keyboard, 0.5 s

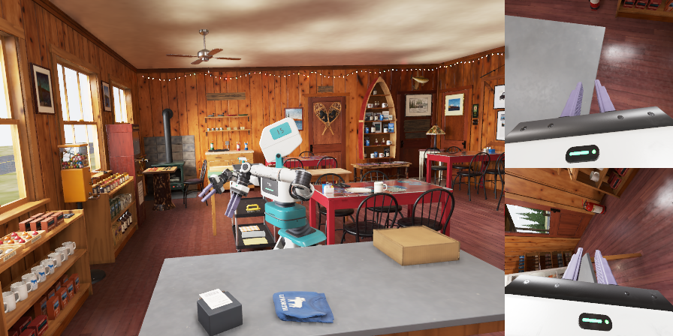R -334 452 2056, -59 47 -65, 32 88 35, 30. L -138 461 1669, -42 89 -20, -43 0 90, 30. Base. Camera 672, 0 13 99, 100 4 0

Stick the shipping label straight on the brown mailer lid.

R> s1 L> d1 B 21 2 11.6
